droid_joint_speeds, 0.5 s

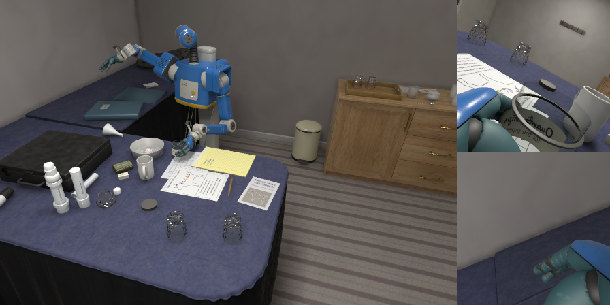R joints -52 99 78 131 -118 104 -20, 425 -491 1207, 79 -17 -59, -34 -92 -18, 96, tips 15 -12 123, 21 106 124, 4 106 125. L joints -2 14 0 115 3 -41 88, 606 252 885, 75 -55 -37, -59 -80 0, 64, tips 16 -8 124, 21 -85 125, 4 -88 125. Torso joints 580. Base. Camera 1810 1312 1821, -74 -43 -51, -51 86 2

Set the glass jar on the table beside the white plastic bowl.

[0.00, 0.00, 0.00, 0.00, 0.00, 0.00, 0.00, 0.00, 0.000, 0.000, 0.000, 0.000, 0.000, 0.000, 0.000, 0.000, 0.000, 0.00, 0.00, 0.00, 0.00, 0.00, 0.00, 0.00, 0.00, 0.003, 0.039, 0.000, 0.001, -0.040, 0.000, 0.000, -0.040, 0.001, 0.000, 0.000, 0.000, 0.000]
